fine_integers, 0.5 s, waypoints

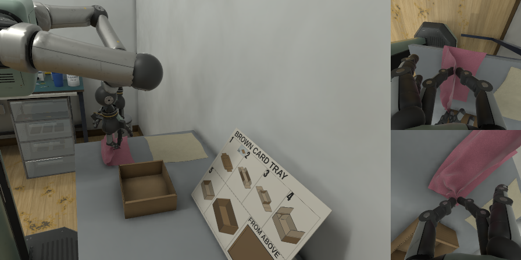R 366 -21 85, 14 16 -98, 66 72 21, 0, tips 0 -8 146, 23 83 143, 0 10 149, -23 78 145. L 377 167 87, -16 -4 -99, 99 0 -17, 0, tips 0 8 146, 23 -78 145, 0 -7 148, -23 -78 145. Base. Camera 228 -1029 670, 39 80 -45, 91 -40 8
36554,-2060,8502,10986,28498,3058,26,0,-815,14566,2303,8342,14344,0,982,14910,-2303,7820,14479,37685,16715,8688,-21482,-21608,2262,0,0,762,14557,2303,-7762,14499,0,-728,14807,-2303,-7772,14492,0,0,0

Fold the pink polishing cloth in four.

39352,-1897,6065,10994,28655,2619,0,0,203,14132,2303,8850,13968,0,-831,14106,-2303,7787,14494,40413,16779,6283,-20909,-21013,2937,47,0,-154,14102,2303,-7858,14507,0,833,14066,-2303,-7779,14486,-32,-92,0
